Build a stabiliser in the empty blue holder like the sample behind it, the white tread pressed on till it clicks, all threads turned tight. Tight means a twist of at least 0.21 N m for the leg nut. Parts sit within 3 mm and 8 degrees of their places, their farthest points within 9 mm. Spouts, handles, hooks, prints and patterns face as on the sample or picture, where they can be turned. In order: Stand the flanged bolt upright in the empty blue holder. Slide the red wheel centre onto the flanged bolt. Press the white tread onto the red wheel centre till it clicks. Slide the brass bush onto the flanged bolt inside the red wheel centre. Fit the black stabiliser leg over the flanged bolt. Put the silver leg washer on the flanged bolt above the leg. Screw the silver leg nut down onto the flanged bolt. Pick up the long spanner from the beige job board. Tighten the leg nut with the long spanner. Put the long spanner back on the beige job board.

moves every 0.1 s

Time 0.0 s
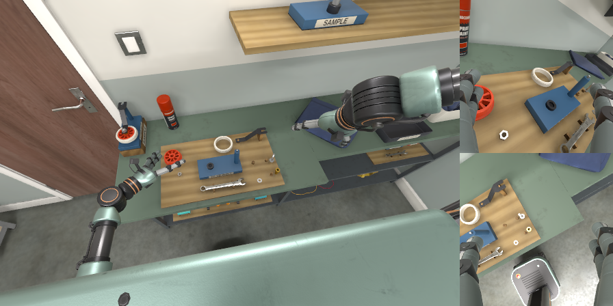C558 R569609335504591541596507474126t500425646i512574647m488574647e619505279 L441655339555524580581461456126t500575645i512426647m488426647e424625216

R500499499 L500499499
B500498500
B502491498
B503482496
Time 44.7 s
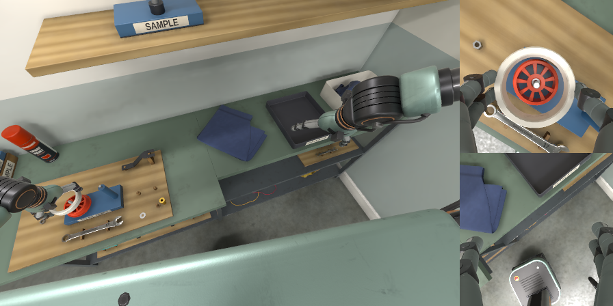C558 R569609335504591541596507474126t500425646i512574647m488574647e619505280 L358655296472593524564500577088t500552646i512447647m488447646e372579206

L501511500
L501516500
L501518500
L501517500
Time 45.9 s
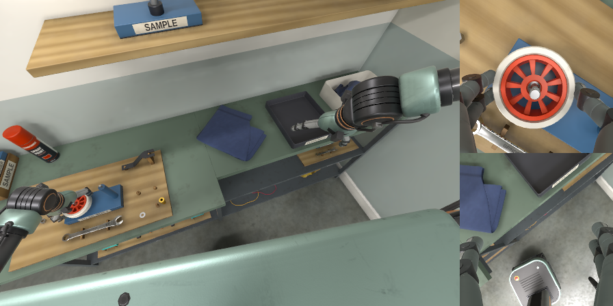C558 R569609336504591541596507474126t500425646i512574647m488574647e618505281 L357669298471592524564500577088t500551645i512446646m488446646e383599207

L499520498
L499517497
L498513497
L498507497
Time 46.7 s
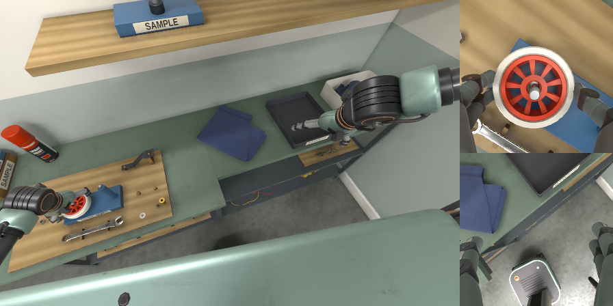C558 R569609335504591541596507474126t500425646i512574647m488574647e619505279 L358668297472593523564500577088t500551645i512446646m488445646e383597205

hold
hold
hold
hold
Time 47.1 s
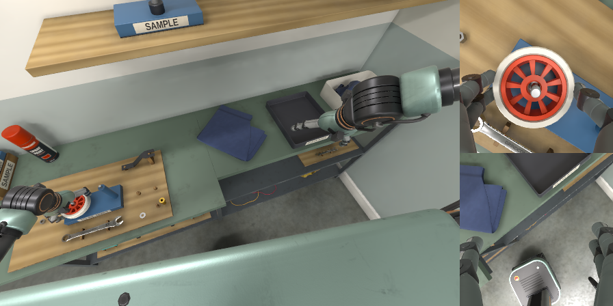C558 R569609335504591541596507474126t500425646i512574647m488574647e619505280 L358668297472593524564500577088t500551645i512446646m488445646e382596206

L501501499
L502502499
L502501499
hold
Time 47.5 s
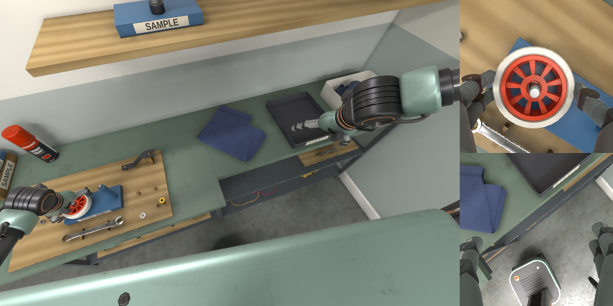C558 R569609335504591541596507474126t500425646i512574647m488574647e619505280 L359668297472593524564500577088t500551645i512446646m488445646e383597205

hold
Lt500479499i500518501m500518501
Lt500499500i500500501m500500501
Lt500501500i500499500m500499500
Lt500502500i500498500m500498500
Lt500503500i500497500m500497500
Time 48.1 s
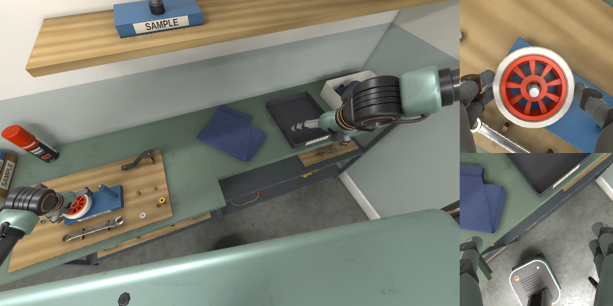C558 R569609335504591541596507474126t500425646i512574647m488574647e619505280 L359668297472593524564500577093t500553645i512443646m488443646e383597206

Lt500509500i500494500m500494500
Li500495500m500496500
Lt500505500i500499500m500499500
Lt500501500i500502500m500502500
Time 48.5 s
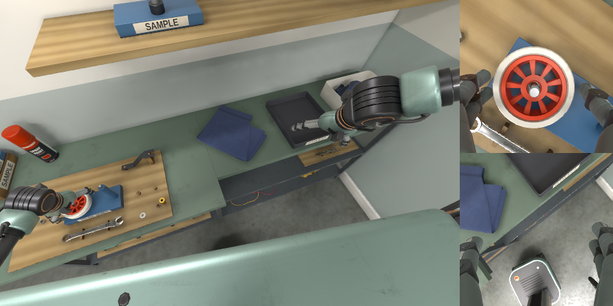C558 R569609335504591541596507474126t500425646i512574647m488574647e619505280 L359668297472593524564500577106t500561645i512439647m488439646e383597206

Lt500499500
Li500502500m500502500
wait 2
L500488499t500492500i500508500m500509500
L501477500t500489500i500512500m500513500
L505467506498504500500t500490500i500512500m500513500
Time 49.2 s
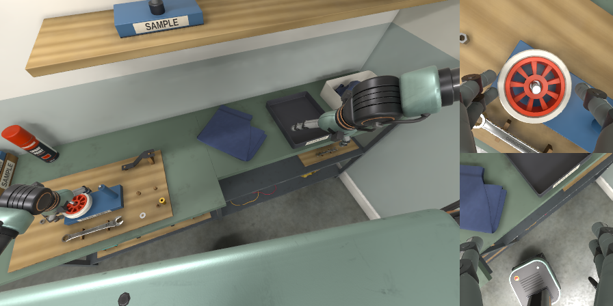C558 R569609335504591541596507474126t500425646i512574647m488574647e619505280 L359665297472593524564500577095t500556645i512445647m488445646e380593205

L511464515496510501500t500493500i500512500m500513500
L519467526493518502500t500495500i500512500m500512500
L528477534490524502500t500495500i500512500m500512500
L537485538488529501500t500493500i500510500m500505500
